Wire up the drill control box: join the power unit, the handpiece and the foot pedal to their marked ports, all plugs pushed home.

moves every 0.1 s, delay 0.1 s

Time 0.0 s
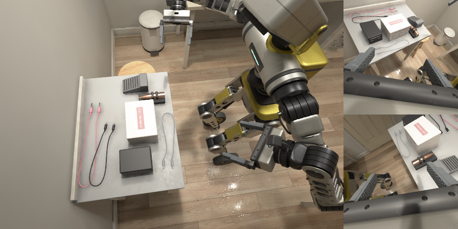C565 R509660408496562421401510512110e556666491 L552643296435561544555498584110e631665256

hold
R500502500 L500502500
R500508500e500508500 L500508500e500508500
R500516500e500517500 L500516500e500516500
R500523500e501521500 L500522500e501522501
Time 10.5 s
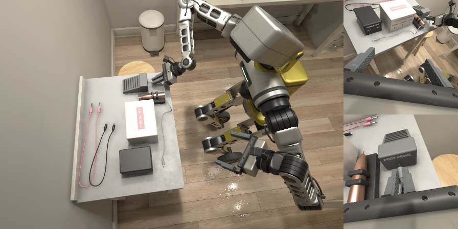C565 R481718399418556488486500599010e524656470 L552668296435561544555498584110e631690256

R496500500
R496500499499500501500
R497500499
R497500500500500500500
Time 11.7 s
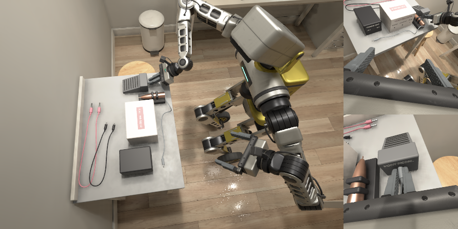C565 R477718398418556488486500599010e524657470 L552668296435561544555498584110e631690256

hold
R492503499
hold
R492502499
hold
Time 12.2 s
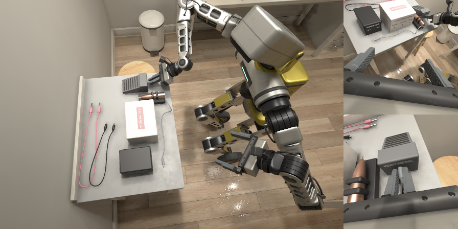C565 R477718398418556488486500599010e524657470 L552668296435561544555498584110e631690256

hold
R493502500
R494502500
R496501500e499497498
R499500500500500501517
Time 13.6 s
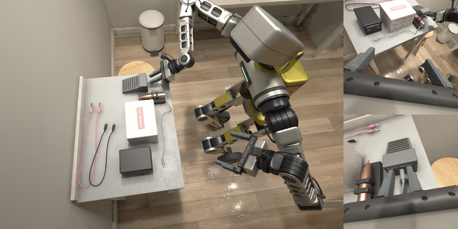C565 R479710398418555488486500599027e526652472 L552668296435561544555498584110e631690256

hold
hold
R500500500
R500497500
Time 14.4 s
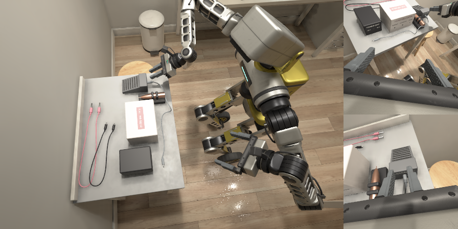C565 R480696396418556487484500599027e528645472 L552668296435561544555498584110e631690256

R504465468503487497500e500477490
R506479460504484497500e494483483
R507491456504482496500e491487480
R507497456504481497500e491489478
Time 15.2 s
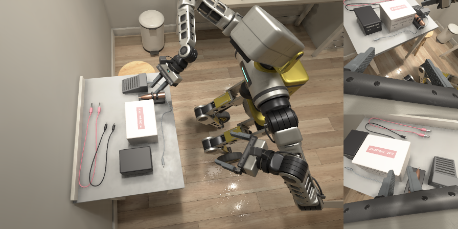C565 R486686361438566458438491578027e522634454 L552668296435561544555498584110e631690256

R507501456505481499500e492494471
R507501457505481499500e493495470
R508501458505482499500e494498469
R508500457505482500500e494500468
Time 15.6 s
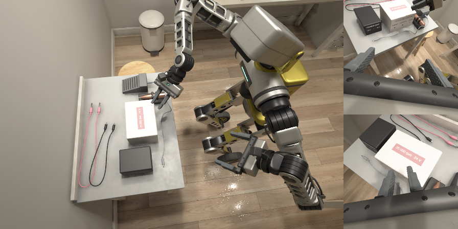C565 R490687342453571448418487556027e519631441 L552668296435561544555498584110e631690256

R508500457505482500500e495502467
R508501458505482501500e496504466
R508501458505482501500
R507500457505482501500
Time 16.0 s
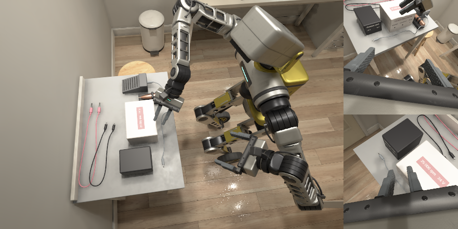C565 R494687323467575443406483531027e517633425 L552668296435561544555498584110e631690256

R507502457505482502500
R507504458505482503500
R507511459504482503500
R507521462504483503500
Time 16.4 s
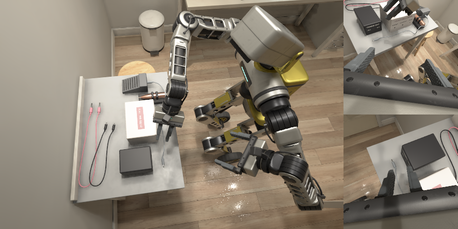C565 R497689304481579442402479503027e518641408 L552668296435561544555498584110e631690256

R505532471503487503500
R503538480501492502500
R501542490501496501500
R500542496501498501500
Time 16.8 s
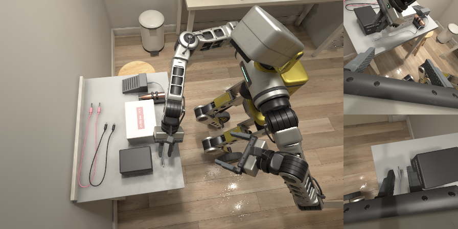C565 R499705295487581442403476489027e520653397 L552668296435561544555498584110e631690256

R500535498
R500525500
R501513500
hold
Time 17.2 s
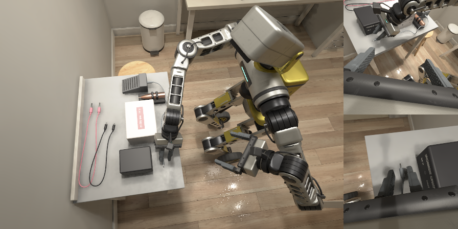C565 R499717294487581442404476488027e520659396 L552668296435561544555498584110e631690256

R500500500
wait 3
R497508501499499500491
R495515501499498500500
R495517500
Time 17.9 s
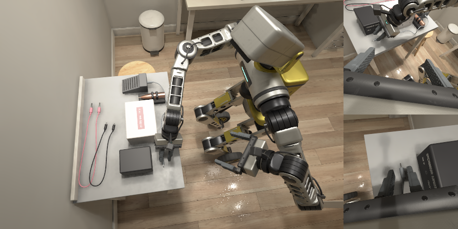C565 R498719295488580442404476487018e520662396 L552668296435561544555498584110e631690256

R497514499
R498509500
hold
hold
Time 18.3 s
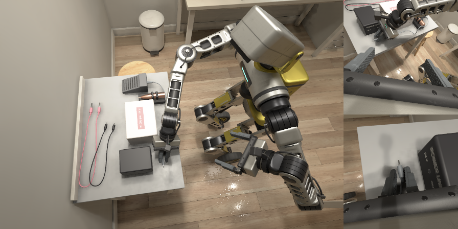C565 R497724294488580441404476486018e520665395 L552668296435561544555498584110e631690256

R499501500501500500481
hold
R500501500500500500500
hold
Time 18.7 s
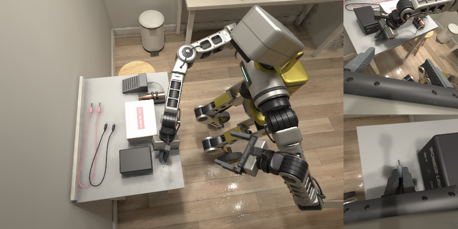C565 R497724294488580442404476486010e520665395 L552668296435561544555498584110e631690256

hold
hold
R500485500
R500468500
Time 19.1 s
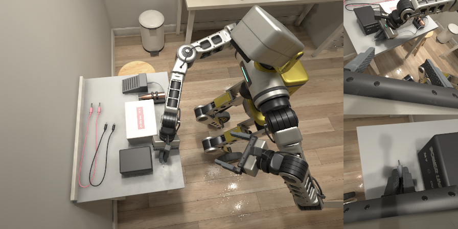C565 R497722294488580442404476486010e520663395 L552668296435561544555498584110e631690256

R500454500
R501449502500501500500
R500446506500504499500
R500448511500508498500
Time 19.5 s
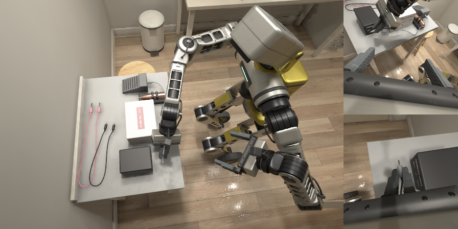C565 R497700296487580442403476489010e519651398 L552668296435561544555498584110e631690256

R500460517500513498500e501465515
R501475522500517497500e502466518
R501488524500518497500e502473518
R500496525500519497500e501481517
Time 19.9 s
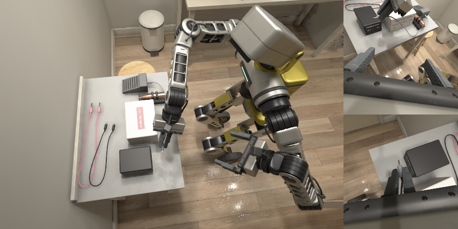C565 R497687305477581446403480512010e520637406 L552668296435561544555498584110e631690256

R500499525500519497500e502483516
R500500525499519497500
R500500525499519497500
R501500525499518497500
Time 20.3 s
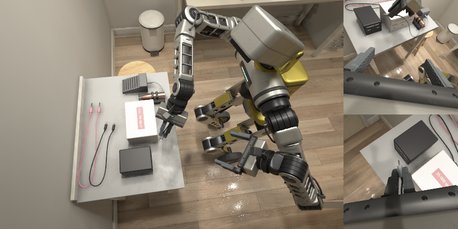C565 R497687316465581453409484539010e521630412 L552668296435561544555498584110e631690256

R501501526499518497500
R501501526499519498500
R501500526499519498500
R501500525498519497500
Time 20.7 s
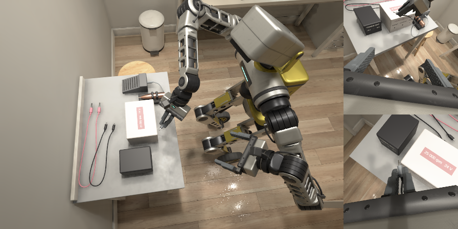C565 R497687327456582463424488563010e523624418 L552668296435561544555498584110e631690256

R501500525498519498500
R501500526498518498500
R501500526498518498500e507488509
R501501526498519498500
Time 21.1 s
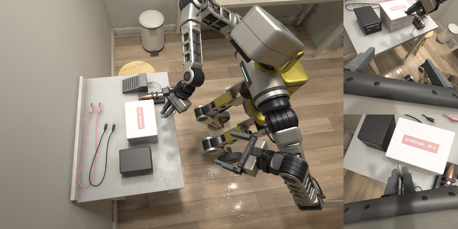C565 R497687338450582473444493582010e525620422 L552668296435561544555498584110e631690256

R502501526498519499500
R502502525497519499500
R501509525497518499500
R500519524498517499500
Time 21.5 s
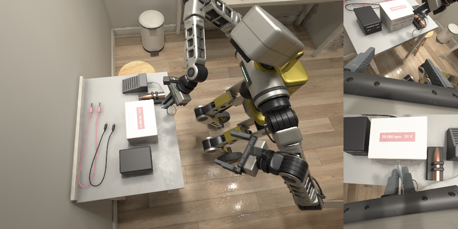C565 R498689350445582484469498595010e526617425 L552668296435561544555498584110e631690256

R499530519498514499500
R499539514499511499500
R498543508500506500500e490517487
R498542503500503500500e490518486
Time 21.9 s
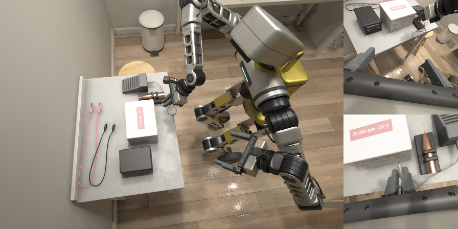C565 R497705356444582492486500599010e523623422 L552668296435561544555498584110e631690256

R499534501e491517489
R499524500e494513493
R499513500
hold
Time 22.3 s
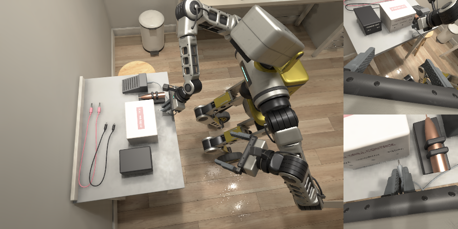C565 R496716356444583493487500599010e520629419 L552668296435561544555498584110e631690256

hold
hold
R494499499
R489500499
R491500500
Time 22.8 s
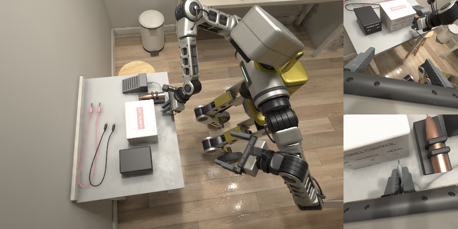C565 R495716356444583493487500599010e520629419 L552668296435561544555498584110e631690256

hold
R500500500
hold
hold
hold
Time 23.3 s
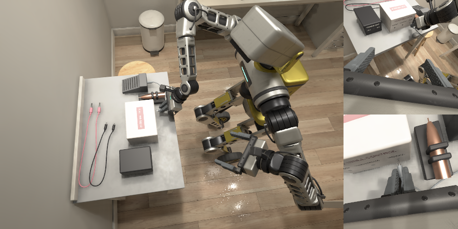C565 R493716356444583493487500599010e520629419 L552668296435561544555498584110e631690256

R499500500
R497501499499500500500
R496501499
R496500500
hold
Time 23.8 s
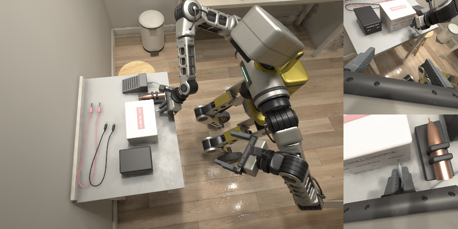C565 R493716356445583492486501599010e520630420 L552668296435561544555498584110e631690256

hold
R499499500
R502498501
hold
R502499500
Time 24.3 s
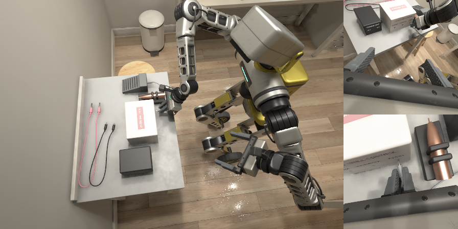C565 R493716356444583492487501599010e520629420 L552668296435561544555498584110e631690256

hold
hold
R498500500501500500500
R497500500
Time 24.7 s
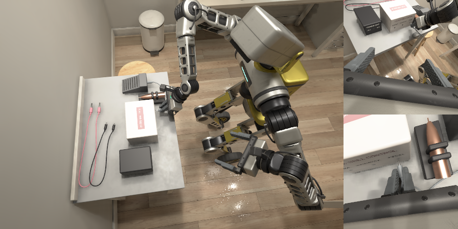C565 R493716356444583492487500599010e520629420 L552668296435561544555498584110e631690256

R497500500
R497500500
R497500500
hold
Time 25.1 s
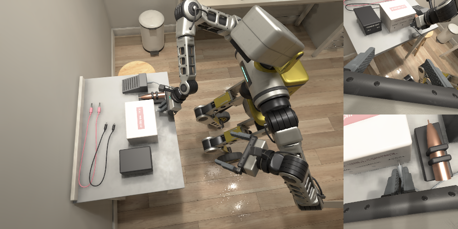C565 R492715356444583493487500599010e520629420 L552668296435561544555498584110e631690256

hold
hold
R496501499
R492502499
R490502499
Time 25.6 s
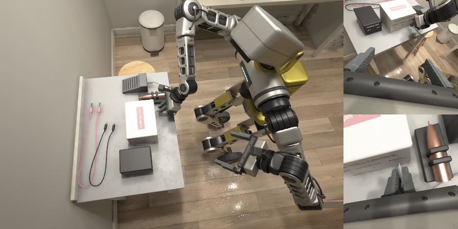C565 R491716356444583493487500599010e519630420 L552668296435561544555498584110e631690256

R489501499
hold
hold
hold
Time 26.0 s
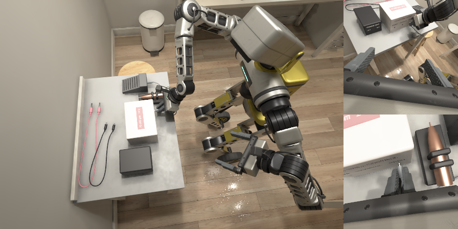C565 R490716356446584493487500599011e519631420 L552668296435561544555498584110e631690256

hold
R496499499
R498500500500500502514
R499500500500500502509
hold
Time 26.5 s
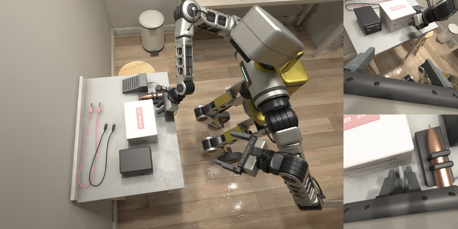C565 R489716356444583493487499599019e519631420 L552668296435561544555498584110e631690256

hold
hold
R501500500500497500500
R501500501500495500500e501496504
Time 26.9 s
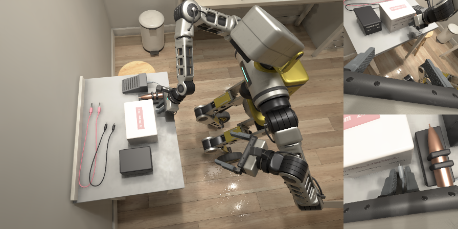C565 R490716356444583492485499599019e519631420 L552668296435561544555498584110e631690256

hold
R501500500
hold
R501500499500500500480
R500500500
